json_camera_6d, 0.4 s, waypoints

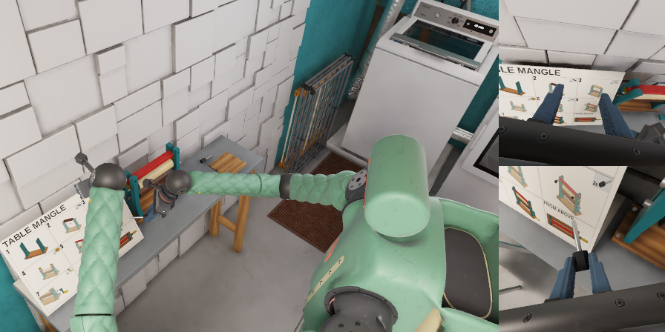R -376 187 1472, -63 63 46, -14 -68 72, 21. L -491 62 1214, -58 13 81, 71 -41 57, 53. Base. Camera 2090, 11 -73 -67
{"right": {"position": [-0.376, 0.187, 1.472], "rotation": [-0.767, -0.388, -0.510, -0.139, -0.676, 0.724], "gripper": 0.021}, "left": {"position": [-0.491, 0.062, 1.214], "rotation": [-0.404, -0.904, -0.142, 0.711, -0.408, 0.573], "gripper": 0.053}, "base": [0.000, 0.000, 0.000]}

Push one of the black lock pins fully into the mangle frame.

{"right": {"position": [-0.299, 0.087, 1.538], "rotation": [-0.755, -0.596, -0.273, 0.231, -0.631, 0.741], "gripper": 0.000}, "left": {"position": [-0.491, 0.062, 1.214], "rotation": [-0.405, -0.903, -0.142, 0.711, -0.408, 0.573], "gripper": 0.053}, "base": [0.000, 0.000, 0.000]}
